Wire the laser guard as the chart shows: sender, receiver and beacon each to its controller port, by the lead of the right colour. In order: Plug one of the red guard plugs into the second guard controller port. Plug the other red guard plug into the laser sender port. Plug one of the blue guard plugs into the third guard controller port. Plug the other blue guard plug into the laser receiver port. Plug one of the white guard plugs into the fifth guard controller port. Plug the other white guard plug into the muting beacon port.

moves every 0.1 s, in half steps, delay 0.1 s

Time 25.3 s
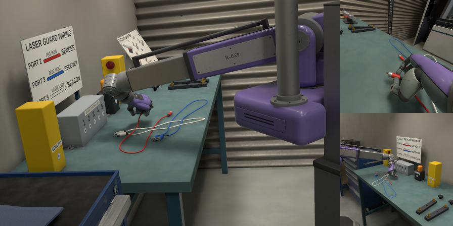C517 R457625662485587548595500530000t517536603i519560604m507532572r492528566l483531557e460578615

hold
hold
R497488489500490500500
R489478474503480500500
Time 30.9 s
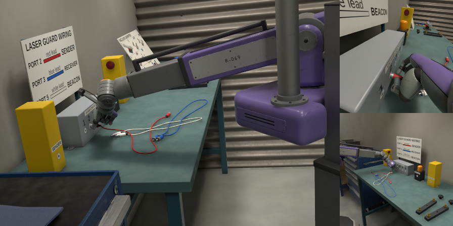C517 R416622625448585511521500598000t515538604i519559604m507533570r492529564l483531556e463576585

R493502502
R499502501
R504502501t507521485
R506502500
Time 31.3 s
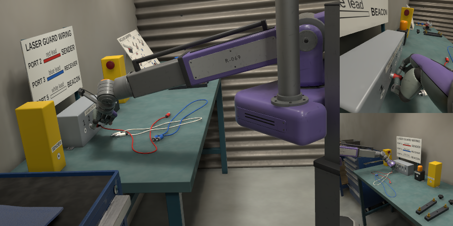C517 R416622625448584511521500598000t515538604i519559604m507533570r492529564l483531556e463576585

hold
hold
hold
hold
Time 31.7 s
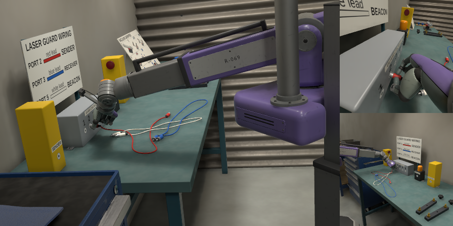C517 R416622625448585511520500598000t517538604i520559604m507533570r492529564l483531556e463576585

R504500501
R508500500
hold
Rt505521483i503484489
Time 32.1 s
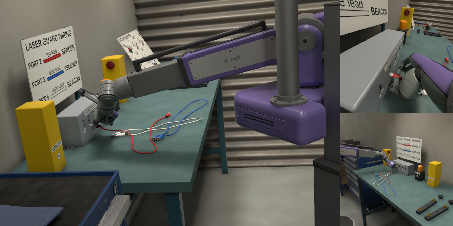C517 R416623625448585511520500598000t518538604i520559604m507533570r492529564l483531556e464576585

hold
hold
hold
R503498500i503485490
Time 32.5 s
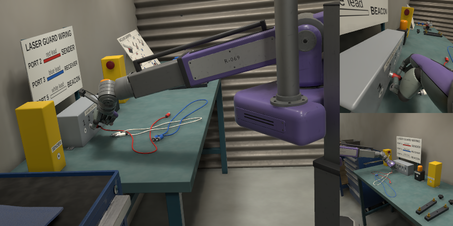C517 R416623625448585511520500598000t519537605i519558603m507533570r492529564l483531556e464576584

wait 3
Rt502514490i501490494r500500499
Rt500503498i500498499r500500499l500500501
Rt500499500i500501500r499500500l500500499
Rr499500500l501500500
Rt500499500i500501500r500500499l501500500
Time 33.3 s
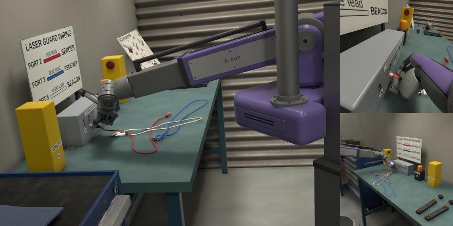C517 R416623625448585511520500598000t519537605i519559604m507533570r492529564l482531556e464576584

Rt500499500i500501500r501500500
Rt501495500i500505501
Rt499492501i499508502m500501507r500501506l500500506
Rt500494501m500502509l500500505
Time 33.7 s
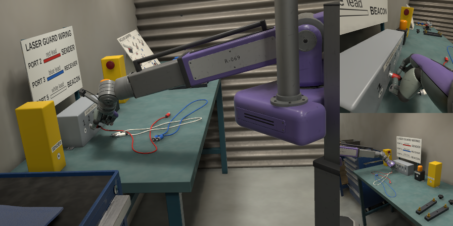C517 R417623625448585511521500598000t519535605i519561604m507533570r492529564l483531556e464576584

Rt499498499i499502500m500502509l500501509
R504494501m499503508r499502507l500500504
R508486500i500499500m499502507r499501507l500500506
R517474499t499498500i499502501m500501503l500500505
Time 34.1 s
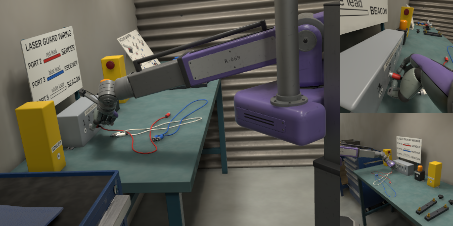C517 R417623625448585511520500598007t518529604i518567605m507535580r492530572l483531564e464576584

R527460497m500501502r500501503l500502506
R534450495m500501502
R539442492t500499500l500501502
R538446494
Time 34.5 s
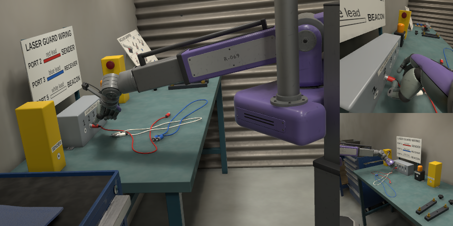C517 R421616624448585511520500598010t517528604i517569606m506536584r491531578l482532570e468570584

R534458495m500500501l500500501
R524472497m500500501
Rm500500501
hold
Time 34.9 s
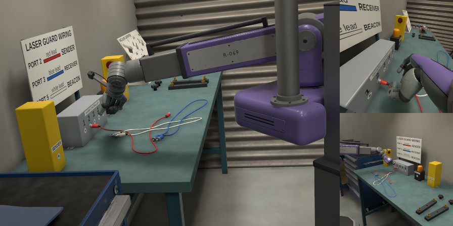C517 R427608623448585511520500598011t518527604i517569606m506537586r492532578l482532570e475563582

hold
hold
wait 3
B498502500
B492508500
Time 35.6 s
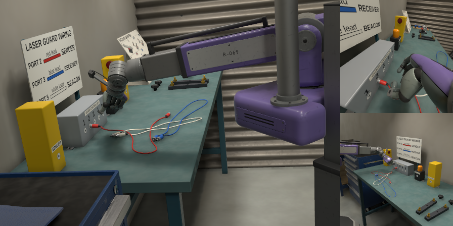C517 R427607623448585511521500598011t518527604i517569606m506537586r492532578l482532570e475563582

R501496499 B482517500
B473527500
B468532500
B466533500
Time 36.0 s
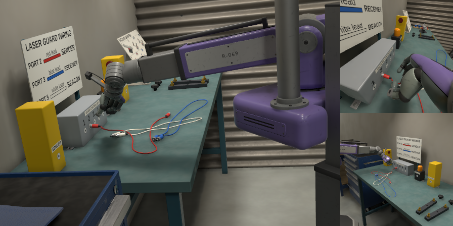C517 R425607614448585511520500598011t518527604i517569606m506537586r492532578l482532570e473563573

B469530500
R503498503 B475524500
B485515500
hold
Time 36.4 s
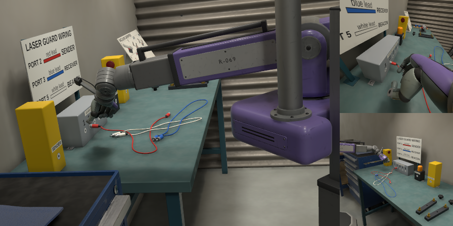C517 R421607596448585511521500598011t517527604i517569606m506537586r492532578l482532570e469563556

hold
hold
hold
hold
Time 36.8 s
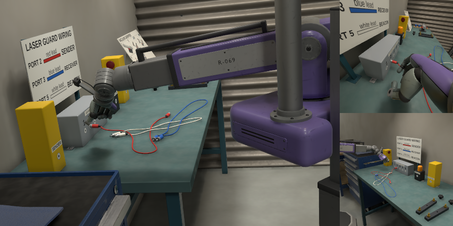C517 R421607595448585511521500598011t518527604i517569606m506537586r492532578l482532570e468563554

hold
hold
R515500513500512500500
R530500527500524500500
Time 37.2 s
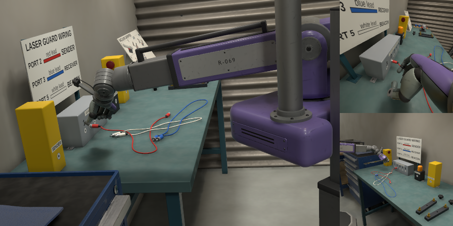C517 R421607595448585511521500598011t518527604i517569606m506537586r492532578l482532570e468563554

R548502546500540500500
R560504559501552501500
R569506567501562501500
R573506574500566500500
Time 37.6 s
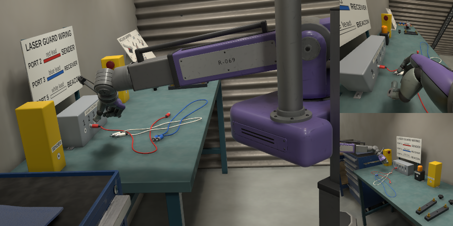C517 R430608605453584525547500588011t517527604i517569606m506537586r492532578l482532570e467564557

R576508577500568500500
R575510578499568499500
R575512578497568497500
R574514580496566496500
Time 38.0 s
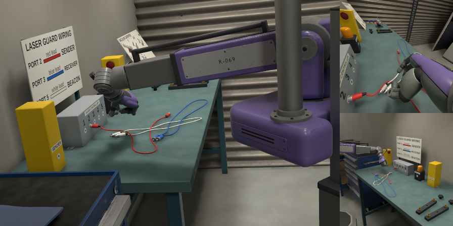C517 R445610620468584543581501559011t517527604i517569606m506537586r492532578l482532570e464565568

R575518581494566495500
R577520585491568495500
R578524586490568496500
R578526586489566498500
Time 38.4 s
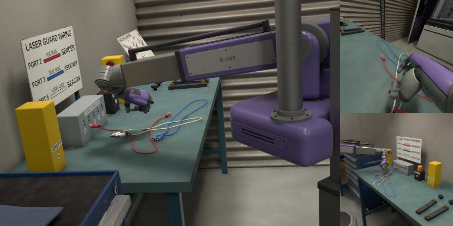C517 R460614636491587548598501518011t517527604i517569606m506537586r492532578l482532570e460567588

R575530587487564499500
R571534583489560501500
R558536571492550500500
R543532554494536500500
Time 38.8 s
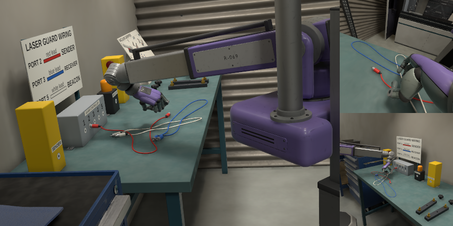C517 R475620652510591541597500477011t517527604i517569606m506537586r492532578l482532570e461571616

R523524534497522500500
R512516519499510501500
R506506505500504500500
R504500501
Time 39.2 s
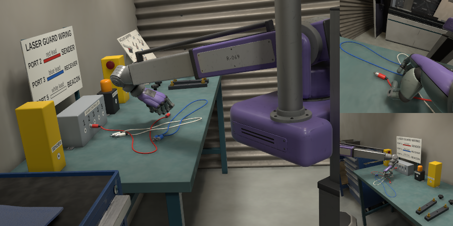C517 R479625659515591538593500463011t517527604i517569606m506537586r492532578l482532570e463576630

hold
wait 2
R508504512499500501500
R514510526499502501500
R521518540499504501500
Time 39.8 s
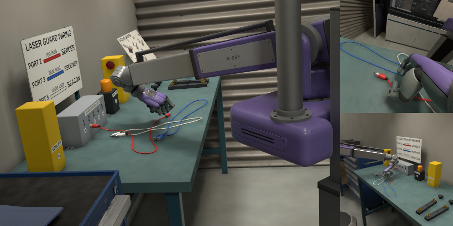C517 R479626659515591538593500463011t517527604i517569606m506537586r492532578l482532570e463577631

R522524544499504501500
R519528539
R514528526
R508522512
